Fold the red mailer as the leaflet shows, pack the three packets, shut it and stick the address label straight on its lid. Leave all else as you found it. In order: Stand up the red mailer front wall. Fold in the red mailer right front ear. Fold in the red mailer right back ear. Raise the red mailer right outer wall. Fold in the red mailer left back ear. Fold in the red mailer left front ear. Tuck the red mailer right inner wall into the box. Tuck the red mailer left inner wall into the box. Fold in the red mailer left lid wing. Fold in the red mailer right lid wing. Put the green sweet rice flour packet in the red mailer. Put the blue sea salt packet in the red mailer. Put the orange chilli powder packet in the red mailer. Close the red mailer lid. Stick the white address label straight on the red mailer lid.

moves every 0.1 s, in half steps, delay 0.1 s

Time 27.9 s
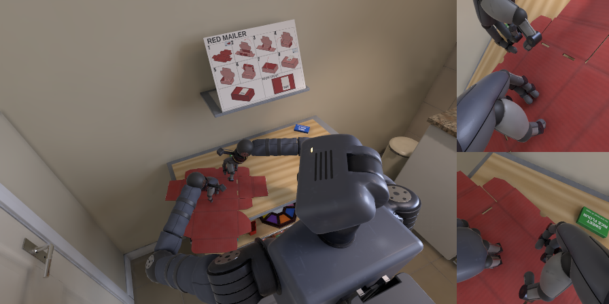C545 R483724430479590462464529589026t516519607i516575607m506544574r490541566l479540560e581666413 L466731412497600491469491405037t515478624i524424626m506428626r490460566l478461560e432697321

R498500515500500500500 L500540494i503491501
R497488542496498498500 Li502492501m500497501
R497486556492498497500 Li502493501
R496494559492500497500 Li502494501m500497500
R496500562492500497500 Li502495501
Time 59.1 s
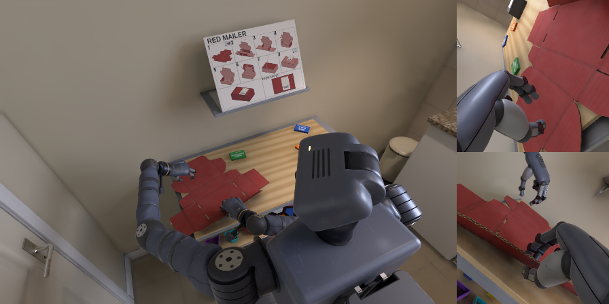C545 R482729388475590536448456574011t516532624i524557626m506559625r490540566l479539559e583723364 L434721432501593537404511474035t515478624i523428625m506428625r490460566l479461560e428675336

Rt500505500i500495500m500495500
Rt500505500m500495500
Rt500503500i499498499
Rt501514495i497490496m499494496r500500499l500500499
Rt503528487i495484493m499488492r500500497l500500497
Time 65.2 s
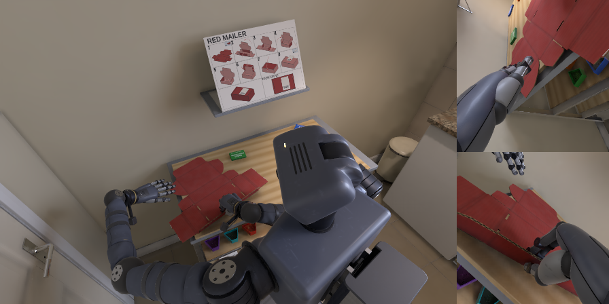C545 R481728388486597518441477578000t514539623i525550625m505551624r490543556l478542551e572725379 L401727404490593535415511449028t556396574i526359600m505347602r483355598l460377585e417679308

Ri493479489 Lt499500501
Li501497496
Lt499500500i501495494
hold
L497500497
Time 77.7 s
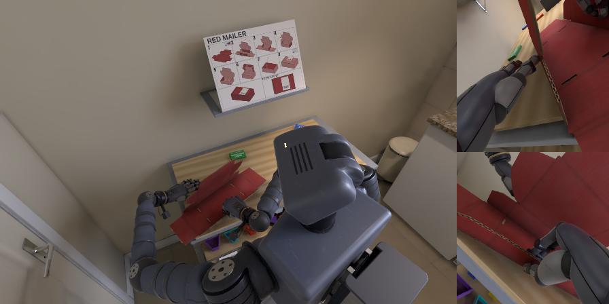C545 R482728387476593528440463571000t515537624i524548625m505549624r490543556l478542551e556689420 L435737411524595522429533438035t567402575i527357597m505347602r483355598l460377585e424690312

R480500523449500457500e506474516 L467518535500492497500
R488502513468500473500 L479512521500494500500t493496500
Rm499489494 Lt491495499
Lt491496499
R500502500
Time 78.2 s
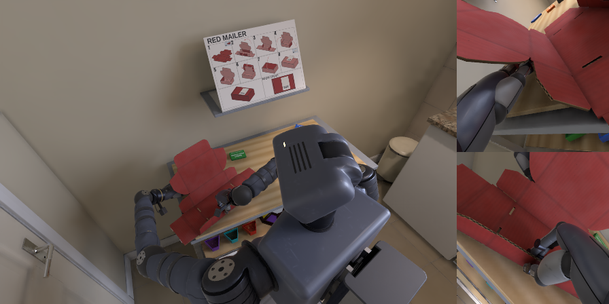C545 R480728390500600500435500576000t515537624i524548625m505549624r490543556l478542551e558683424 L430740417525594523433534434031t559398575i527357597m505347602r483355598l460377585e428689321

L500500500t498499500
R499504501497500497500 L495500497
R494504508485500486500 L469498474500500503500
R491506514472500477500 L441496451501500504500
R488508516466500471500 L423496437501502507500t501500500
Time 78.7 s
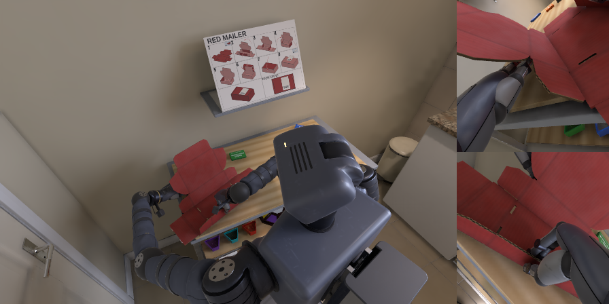C545 R479728390506600493436509576000t515537624i524548625m505549624r490543556l478542551e557683424 L426740413523594523432533434030t556396575i527357597m505347602r483355598l460377585e427689319

R486508518464500468500 L423496437501502507500
R488510516464500468500 L424494439500500506500t499500500e475480466
R488512516462500469500 L426494437500500506500t497499500
R488512513462500469500 L425494436498502507500
R488514513465500470500 L430496442498502507500t499499500
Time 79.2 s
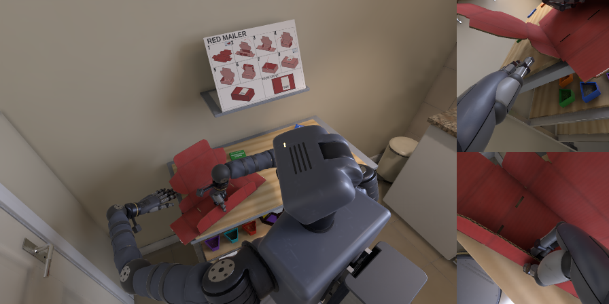C545 R477729393533586461444551566000t515537624i524548625m505549624r490543556l478542551e553681423 L405738396518595524430529435029t555396575i527357597m505347602r483355598l460377585e420685309

R489514512465500470500i493479488m500490494 L455498465t501500500
R491514511465500470500
R491516511466500471500 Lt499500500
R492514509472500477500m497492495 Lt500500499
R499502501500500500500e500494503 Lt501500500
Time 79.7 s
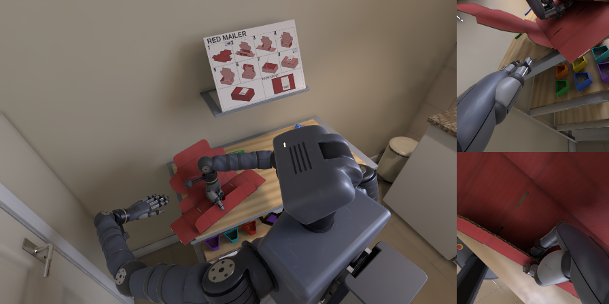C545 R476731395552559438462581545000t515536624i523548625m508548624r490543556l478542551e542681417 L397738390515596523429527435029t555396574i527357597m505347602r483355598l460377585e419683307

R509496495528500523500 Lt501500500
R513486491542502535500 L500500503
R515484487546502540500 L501498501
R516488485544500538500 Lt501500500
R516492485542500535500
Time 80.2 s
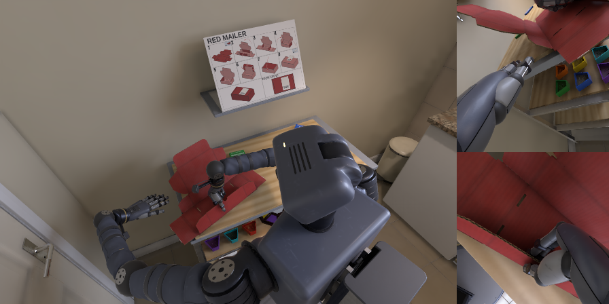C545 R477729393534585460445553565000t515536624i523548625m505549623r490543556l478542551e550680422 L397738390516596523429527435029t556396574i527357597m505347602r483355598l460377585e419683307

R514494485540500534500 Lt499500500
R514496485540500534500 Lt497499500
R515498484538500533500t508539479e517506504 Lt496499500
R517502483538500533500e511508501 Lt499500500
R515504484540498534500
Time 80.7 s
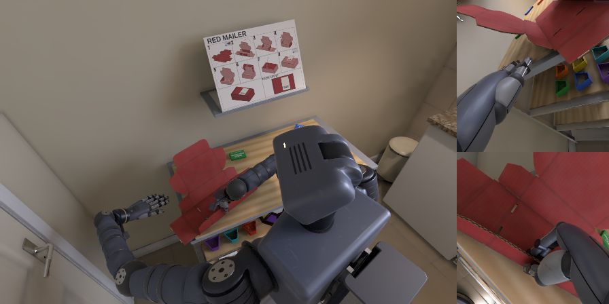C545 R479728390505600494436508576000t515537624i523548625m505549624r490543556l478542551e557681424 L397738390516596523429527435029t554395574i527357597m505347602r483355598l460377585e419683307

R514504485538498531500
R510504491523500520500
R504504496509500508500
hold
hold
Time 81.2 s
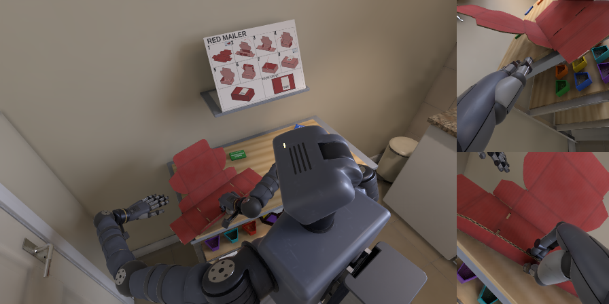C545 R481728389486598516437479575000t515537624i523548625m505549624r490543556l478542551e557684423 L397738390516596523429527435030t555396574i527357597m505347602r483355598l460377585e419683307

R500500500500500500500
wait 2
Ri493478487m500491496
Rt506533483i494481489m500493496 L501498499
Rt502515495i497492496m500497498 L515480481
Rt500499500i500501500m500501500 L532458458
Rt500498500i500502500m500502500 L545442442
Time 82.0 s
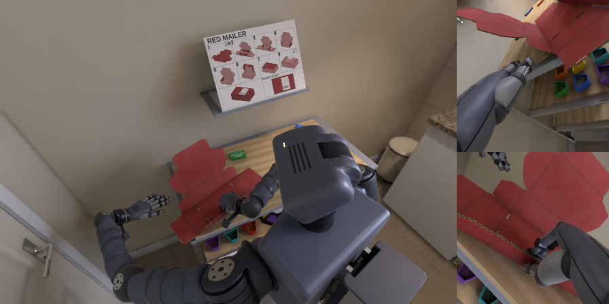C545 R481728389486598516437479575000t515536624i523549625m505550624r490543556l478542551e557684423 L399735388515596523429527435030t555396574i527357597m505347602r483355598l460377585e418683304

Rt500497500i501503500m500503500 L549436438
Rt501497500i500504500m500504500 L552434438
Rt501492500i500514500m500511501r500498504l500499503 L553434440e493462407
Ri500514500m501512501 L540452454
Rt500496500m501510501r500498507l501498506 L518478478
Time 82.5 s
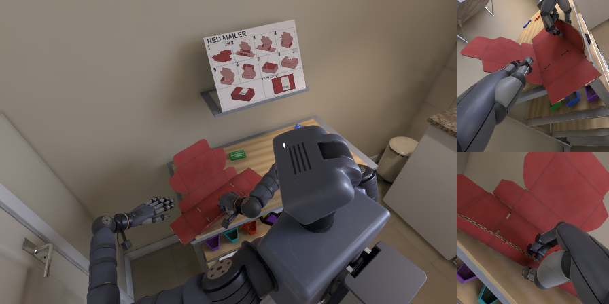C545 R481728389486598516437479575015t515529624i523559625m505559624r490542558l478541552e557684423 L412718371515596523429527435030t555396574i527357597m505347602r483355598l460377585e415678276

Rr500500504l500499503
Rr500500504l500500503
Rl500500502
Rr500500502
Rl501500501
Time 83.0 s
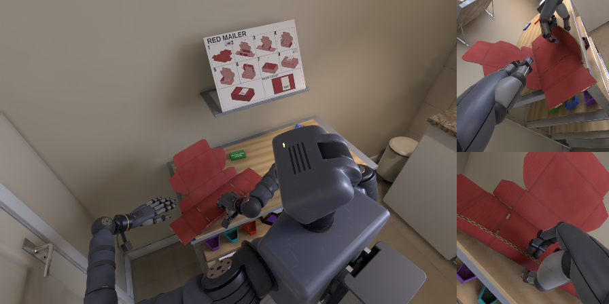C545 R481728389486598516437479575024t515527624i523566625m506566625r490541564l478540557e557684423 L413717370515596523429527435030t555396574i527357597m505347602r483355598l460377585e414676273

R501498499r500499501l501500501 L503498500
Rr500499501
hold
Rl500499501
hold
Li500501501
Lt502505504i496513513m499510509r500502502
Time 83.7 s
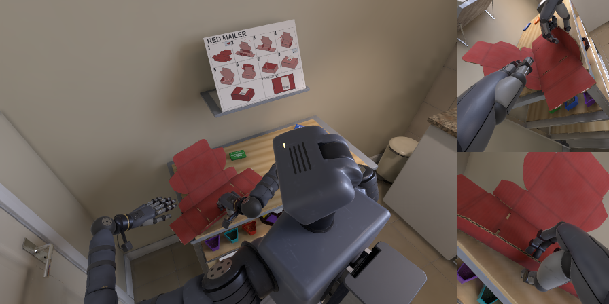C545 R481728388486598516437479575024t515527624i523566625m506566625r490540566l479539560e557684423 L413717370515596523429527435030t555396574i527357597m505347602r483355598l460377585e414676273

Lt500516511i490542528m499549524r501524517l501510509
Lt492530513i490573527m500592506r504576517l506545519
Lt479540507i496573514m502591465r507597480l514577498
Lt470543498i500552500m503554449r506570451l515567468
Lt477531493i501524496r503526457l504537460
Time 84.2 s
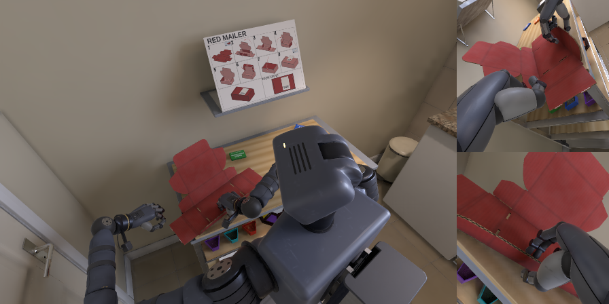C545 R481728388486598516437479575024t515527624i523566625m506566625r490540566l479539560e557684423 L413717370515596523429527435000t541432587i517436628m505450596r488449600l473443596e414676273

Lt486516495r501504482l505508477
Lt495504498i500504499r500501494l504500494
R503490497 L510498502500496500500t498502498r500500496l502499496
R509452492 L547492514497488497500l501499496
R519420488500496500500e493468514 L583486525495478497500t499501499i500501500
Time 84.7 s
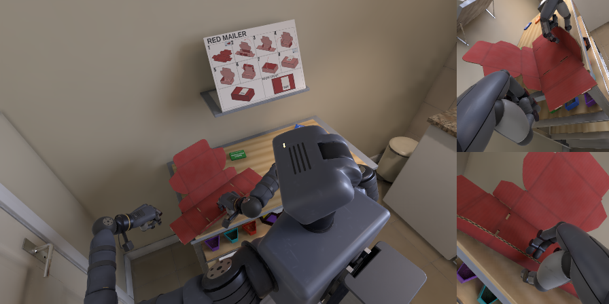C545 R481726388486598516437479575024t515527624i523566625m506566625r490540566l479539560e557684423 L415717371515596523430527434000t522455581i517451625m506456574r490460567l478461562e414676272

R533428498506478500500e527454530 L600484532493474495500
R544454514507458496500e571442544 L603486535493474495500
R553478530502444485500e610432549 L601494544496482496500
R557492538495436473500e631422542 L595502553
R556496539490432474500e644422527 L589508558499496499500
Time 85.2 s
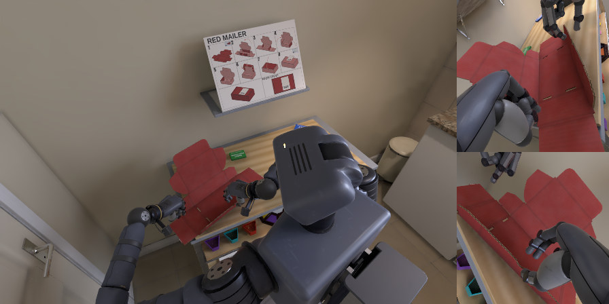C545 R492713391489598514415483550024t515527624i523566625m506566625r490540566l479539560e569672431 L441714380514597521445526420000t521456580i517452625m506456574r490460566l478461559e414675272

R557492538490432485500 L586514558500498500500
R562492536498432507500 L583522555
R563494535507434526500 L572530548
R558498529515442529500 L550542536
R548500524520450528500e602466458 L528554523
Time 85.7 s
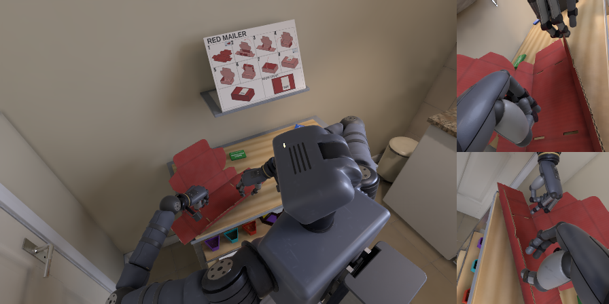C545 R507711400481598508402482491024t515527624i523566625m506566625r490540566l479539560e610657430 L462720395514597521446526420000t521456580i517452625m506456574r490460566l478461559e417684289

R540502521520456525500e574460463 L516556515
R530500519513466515500 L508542509
R525498516508474506500 L504524504
R522498515507476502500 L503516503
R519498515506476500500 L503514500
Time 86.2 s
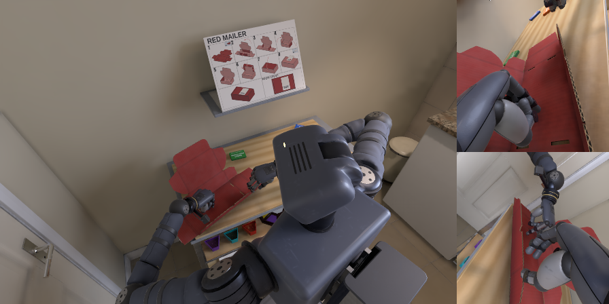C545 R516711405463592511414471458024t515527624i523566625m506566625r490540566l479539560e627647422 L466731398514597521446526420000t521456580i517452625m506456574r490460566l478461559e420690294

R519500513504476499500 L503514500
R523498514506472500500e522524486 L501516501e501504501
R537498521508460501500e524530482 L501518501e501504501
R545496527510450502500 L500524500
R531496520507462502500 L499526499i500499500
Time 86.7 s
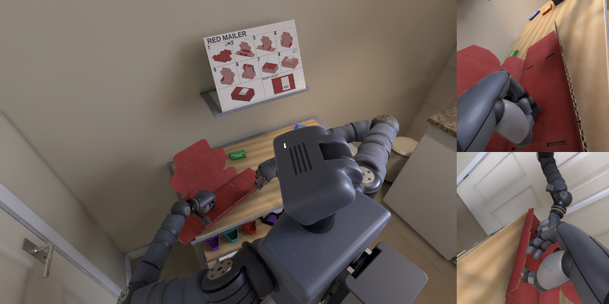C545 R524710409461592507430475433024t515527624i523566625m506566625r490540566l479539560e632649419 L466733398514596523446527420000t521456580i517454624m506456574r490460566l478461559e421691294

hold
R498502504500496500500 Li500499501
hold
Li500498501
Li500499501
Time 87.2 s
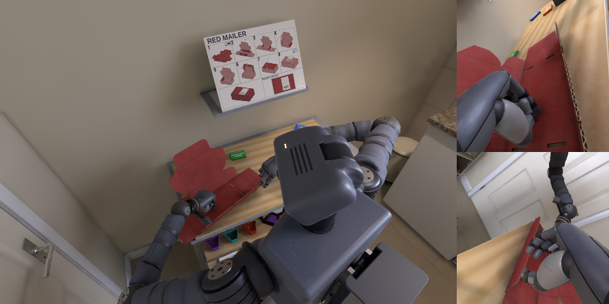C545 R526710411459591504439475425024t515527624i523566625m506566625r490540566l479539560e633650418 L466733398515596523446527420000t521456580i518455624m506456574r490460566l478461559e421691294

Li499498501
R496500504 Li499495501
R494502505 Li499496501
Li499496501
Li499496502
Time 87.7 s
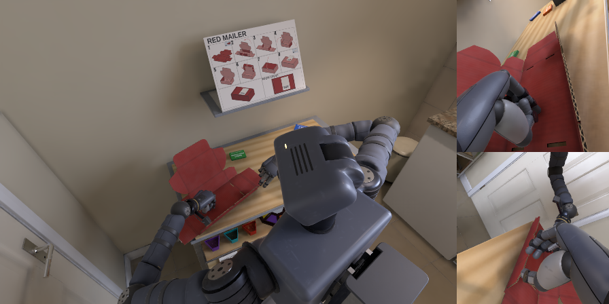C545 R526710411459591504439476425024t515527624i523566625m506566625r490540566l479539560e633650418 L466733398515596523446527420000t521456580i518454624m506456574r490460566l478461559e421691294

Li499495502
Li499496502
Rt500501500 Li499497501
Rt512506500i501511502m501504501r500500501 Li499494501
Rt536521493i503532500m501525505r500499513l500501503 L499526499
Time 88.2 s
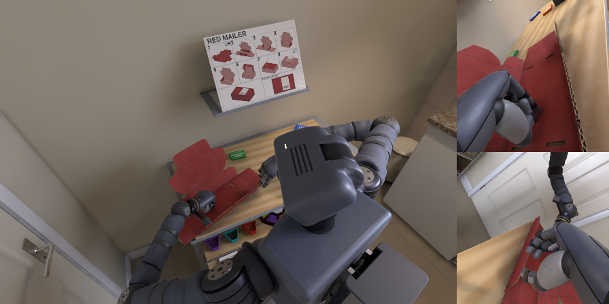C545 R526710411459591504439476425024t515527624i523566625m506566625r490540566l479539560e633650418 L466733398515596523446527420000t521456580i518454624m506456574r490460566l478461559e421691294

Rt548540479i503561484m500558498r497523546l497506526
Rt537553463i502559474m498570483r493573548l488538544 Li499495501
Rt504557456i500540475m498552477r493603513l479574525
Rt491539469m498525483r496574489l484574497 Li499495502
Rt489519484i500506493l495539487
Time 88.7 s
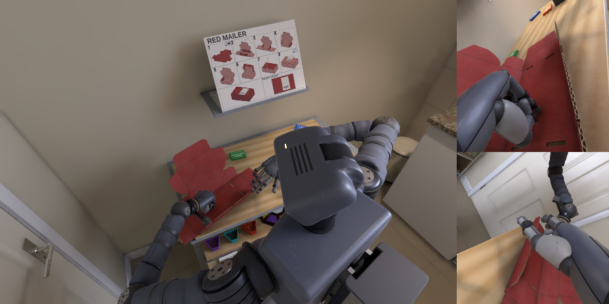C545 R526710411459591504439476425034t566593582i527640601m505644611r483627613l460595603e633650418 L466733398515596523446527420000t521456580i518455624m506456574r490460566l478461559e421691294

Rt494502500i497493507m499496503r500503497l499510492 Li499493502
Rt497487510i491466524m499465517r501480512l500494504 Li499492502
Rt492472514i490433529m500417506r504434513l506463513
Rt481460509i495421516m502410470r506409480l516430495 Li498492502
Rt469455496i499445503m503441452r506430453l516435469 Li498493502
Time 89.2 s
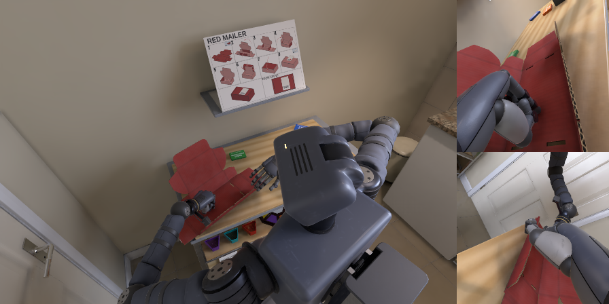C545 R526710411459591504439476425000t551584587i516592628m504582622r486590620l464591603e633650418 L466733398515596523446527420000t521456580i518454624m506456574r490460566l478461559e421691294

Ri501475497m502480465r503470456l505463458
Rt487484495m501496488r501495480 Li498492502
Rt495497497i500496499m500498494r500499493 Li498491503
Rt498498499i500496499r500500495l501500497
Ri500496499m500500497r500501496e500510497 Li498490503
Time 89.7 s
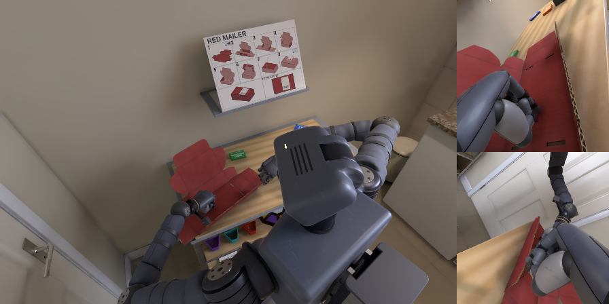C545 R526710411459591504439476425000t524546581i517552626m506544577r490540570l477538561e633650418 L466733398515596523446527420000t521456580i517454624m506456574r490460566l478461559e421691294

R497502505t498498499 Li498492502
Re503522495 Li498491503
hold
Re505526493
hold
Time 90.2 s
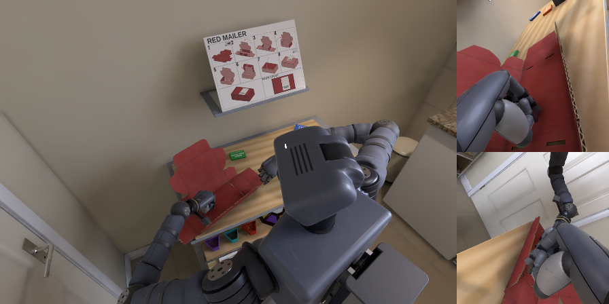C545 R526710411459591504439476425000t521544580i517548625m506544574r490540566l478538560e633653418 L466733398515596523446527420000t521456580i517453624m506456574r490460566l478461559e421691294

Re505524493 Li498489503
Re505524493
Re500524494 Li498489503
Re500524494 Li498488503
R498502504e502524493
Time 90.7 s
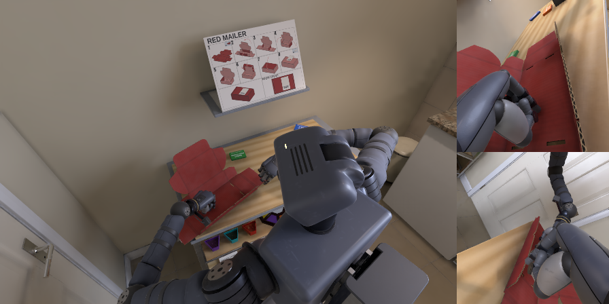C545 R526710411459591504439475425000t521544580i517548625m506544574r490540566l478538560e634660416 L466733398515596523446527420000t521456580i517452624m506456574r490460566l478461559e421691294

Re503526492 Li498488503
Re501528492 Li497486503
Re501530492 Li498492502
Li499494502
Li499496502
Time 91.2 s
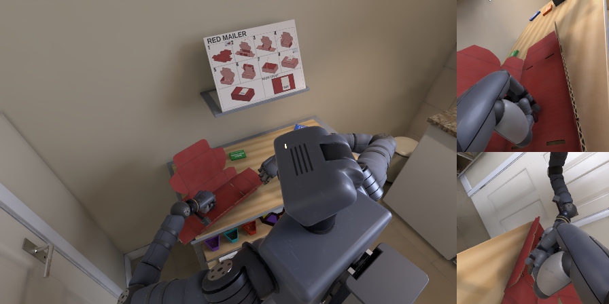C545 R526710411459591504439475425000t521544580i517548625m506544574r490540566l478538560e635667414 L466733398515596523446527420000t521456580i517451624m506456574r490460566l478461559e421691294

Li499497502
Li499497501
hold
R498504504 Li499497501
R493534507 Li499495502
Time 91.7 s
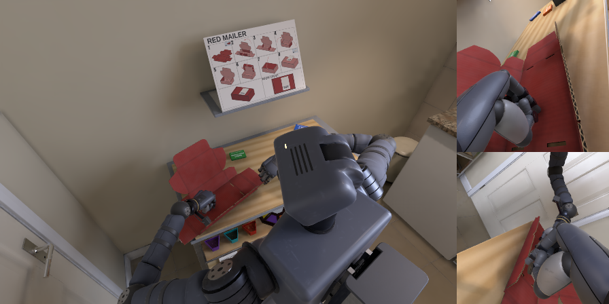C545 R526710411459591504439475425000t521544580i517548625m506544574r490540566l478538560e635667414 L466733398515596523446527420000t521456580i517453623m506456574r490460566l478461559e421691294

R487574509 Li500499500
R476596516 Li500498500
R468594521
R467558532497506500500 Li500502500
R471512542493512498500 Li500503500
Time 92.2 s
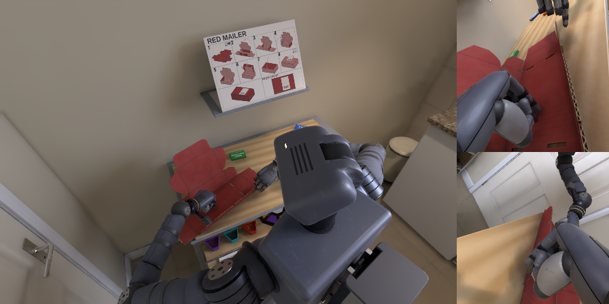C545 R521729415459591503439475425000t521544580i517548625m506544574r490540566l478538560e629678414 L466733399515596523446527420000t521456580i518454623m506456574r490460566l478461559e421691294

R463488546489516499500 Li500503499
R451488544486518499500 Li501504498
R440490529485526492500 Li501505498
R435492514484536485500 Li501504499
R438490493483542483500 Li501504498
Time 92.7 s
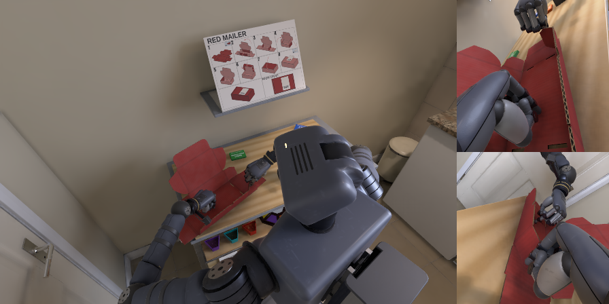C545 R511727424461592500428469438000t521544580i517547624m506544574r490540566l478538560e619683418 L466733399515596523446528420000t521456580i518456623m506456574r490460566l478461559e421691294

R446486475480544483500
R457486461486542481500 Li500505498
R465490451493536477500i500502501 Li500504498
R472496447499532477500 Li501504498
R481504448500532476500
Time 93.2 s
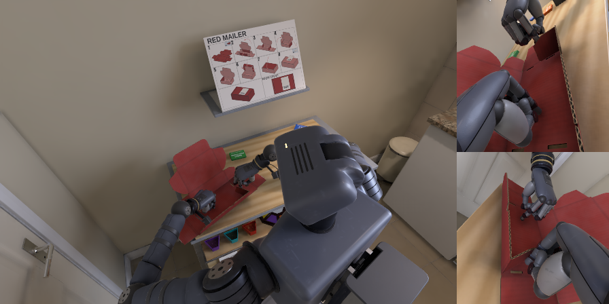C545 R498724415480598499405480475000t521544580i517548625m506544574r490540566l478538560e610683422 L467733399515596523446527420000t521456580i518456623m506456574r490460566l478461559e421692294

R493512450499532477500
R500518455497530479500
R503516470495520486500 Li500505498
R501506492498508494500 Li501506497
R496492517501490507500i499502500 Li501507497
